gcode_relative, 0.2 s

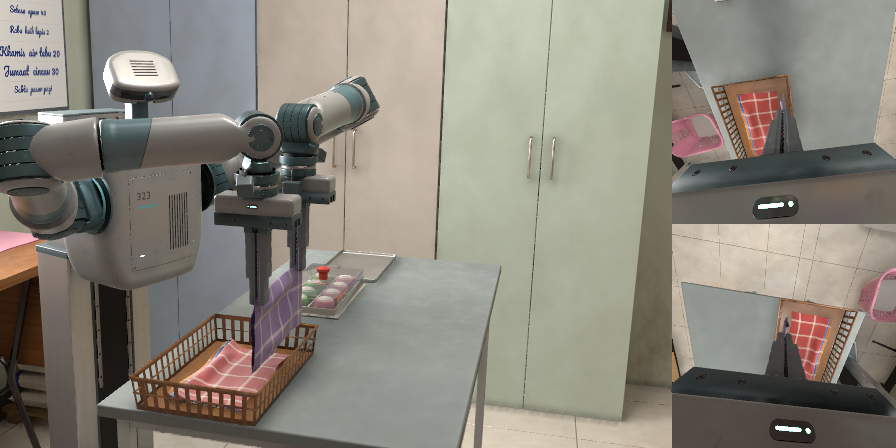R 623 -258 197, -1 2 -100, -94 -33 0, 2. L 553 -64 199, 1 -2 -100, 94 33 0, 2. Base. Camera 1381 -1154 569, -55 81 -21, 82 57 2

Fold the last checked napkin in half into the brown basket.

T1 G91 G1 X0.1 Y-0.1 Z-1.3 A0.0 B0.0 C0.0 S3.5
T2 G91 G1 X0.1 Y-0.1 Z-0.8 A0.0 B0.0 C0.0 S3.5
